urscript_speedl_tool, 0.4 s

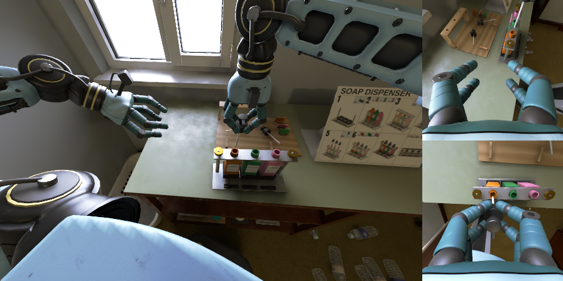R 77 257 268, 0 100 1, 100 0 -2, 4, tips 20 -7 130, 19 13 130, -19 13 131, -19 -11 130. L -146 282 304, 75 64 17, 22 0 -98, 50, tips 19 33 131, 19 -33 131, -19 -33 131, -19 33 131. Base. Camera 533, 0 77 64, 100 0 0

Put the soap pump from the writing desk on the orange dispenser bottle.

speedl(in_tool([0.003, 0.001, 0.026, 0.00, -0.02, 0.06]), a=5) # right
rq_move(255) # right
set_thumb([0.000, 0.000, 0.000]) # right
set_index([0.000, 0.000, 0.000]) # right
set_middle([0.000, 0.000, 0.000]) # right
set_ring([0.000, 0.000, 0.000]) # right
speedl(in_tool([0.000, 0.000, 0.000, 0.00, 0.00, 0.00]), a=5) # left
rq_move(141) # left
set_thumb([0.000, 0.000, 0.000]) # left
set_index([0.000, 0.000, 0.000]) # left
set_middle([0.000, 0.000, 0.000]) # left
set_ring([0.000, 0.000, 0.000]) # left
set_base([0.000, 0.000, 0.000])
